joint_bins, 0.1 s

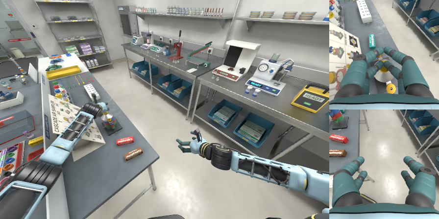R joints 23 68 -61 130 2 -40 153, 463 -162 160, 74 34 -58, 42 -91 0, 83, tips 19 -50 131, 19 49 131, -19 49 131, -19 -49 131. L joints 47 29 -36 60 13 -45 129, 747 359 197, 80 21 -57, 25 -97 0, 0, tips 19 6 132, 19 -7 132, -19 -8 131, -19 6 132. Torso joints 842. Base. Camera 137 -8 698, 73 -7 -68, -10 -100 0

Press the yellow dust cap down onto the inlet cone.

128 128 128 128 128 128 128 188 128 128 128 128 128 128 128 128 128 128 128 128 128 128 128 128 128 128 128 0 128 128 128 128 128 128 128 129 128 128 127 127 128 128 128 128
